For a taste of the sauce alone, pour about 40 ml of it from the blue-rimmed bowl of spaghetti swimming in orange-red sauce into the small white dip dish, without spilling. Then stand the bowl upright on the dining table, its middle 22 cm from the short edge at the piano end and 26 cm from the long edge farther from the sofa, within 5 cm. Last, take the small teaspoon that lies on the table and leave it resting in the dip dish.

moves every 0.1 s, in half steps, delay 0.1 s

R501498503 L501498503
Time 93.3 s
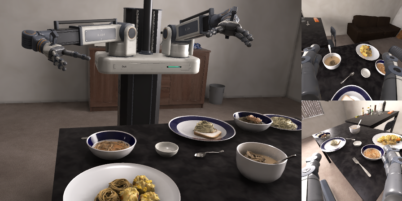C516 R426548533589527463459508409126t500425646i512574647m488574647e389528575 L572516518479529407402490519126t500575645i512426647m488426647e576503597

Rt500498499i500503499m500503499
Rt500490494i500510495m500510495
Rt500481487i500520488m500520488
Rt500477482i500525484m500525484
Rt500481485i500521486m500521486
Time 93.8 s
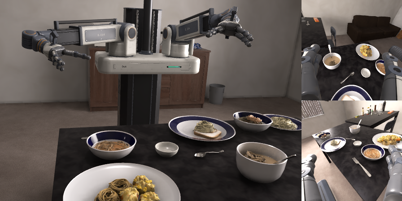C516 R426548533589527463459508409126t500413638i512586640m488586640e389529575 L572516518479529407402490519126t500575645i512426647m488426647e576503597

hold
hold
hold
R501498498
R506502492501502503500
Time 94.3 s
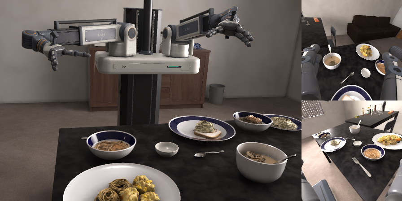C516 R426548533589527463459508409126t500398626i512602629m488602629e389529575 L572516518479529407402490519126t500575645i512426647m488426647e576503597

R514508484506504507500
R529518469509510513500
R541530453513514519500
R549538441517516525500
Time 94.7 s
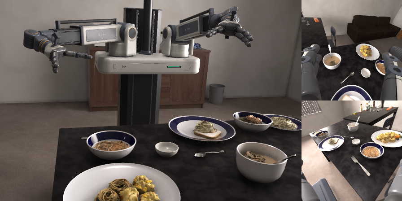C516 R429550529586533461456509411126t500398626i512602629m488602629e393528573 L572516518479529407402490519126t500575645i512426647m488426647e576503597

R554540435519518526500
R556542431518520528500
R556542431518520528500
R558542432518518528500
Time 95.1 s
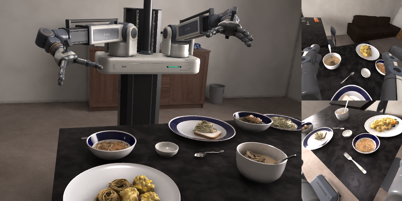C516 R440560516573553457443511418126t500398626i512602629m488602629e408525564 L572516518479529407402490519126t500575645i512426647m488426647e576503597

R558542432518518528500
R556542431518520528500
R556542431519520526500
R558542432521520527500
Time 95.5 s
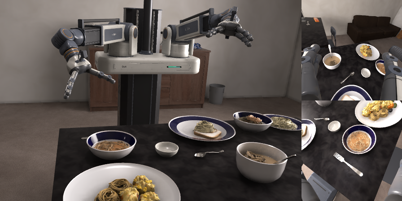C516 R452570501554572457431509428126t500398626i512602629m488602629e426524551 L573516518479529407402490519126t500575645i512426647m488426647e576503597

R558544432520518529500
R558548430518518528500
R558554430515516525500
R551558437510512516500
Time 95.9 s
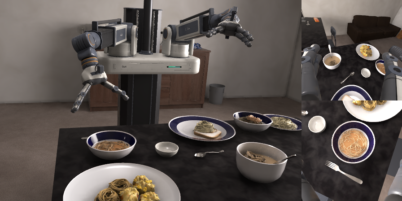C516 R463580486533587463421504439126t500398626i512602629m488602629e446526534 L573516518479529407402490519126t500575645i512426647m488426647e576503597

R540558450507508510500
R526544468
R516528483 L499496502
R505512494
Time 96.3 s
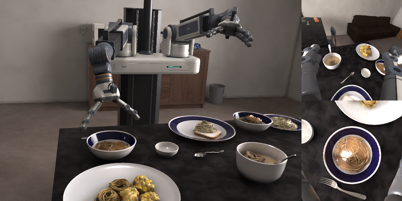C516 R472592475523591467417500444126t500398626i512602629m488602629e458533521 L573516518479529407402490519126t500575645i512426647m488426647e576503597

hold
hold
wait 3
R500494504
hold
